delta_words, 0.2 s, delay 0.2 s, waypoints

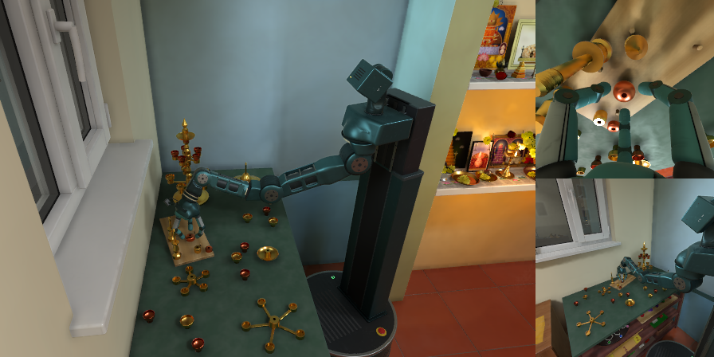R -276 970 1186, 0 100 0, 79 0 61, 47, tips 0 -32 153, 28 16 153, -28 16 153. Base. Camera 1019, 2 51 86, 100 -3 0

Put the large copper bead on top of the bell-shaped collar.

R down 18 tipnear 1 close 16t500507500i492495500m507496500 B500500500
